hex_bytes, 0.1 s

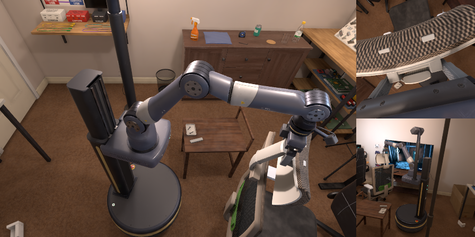R 411 583 391, 9 100 1, -41 5 -91, 107. Base. Camera 1783, 3 74 67, 100 -4 0

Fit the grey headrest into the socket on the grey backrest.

7E97F17FE7DE81E8001EF800800800
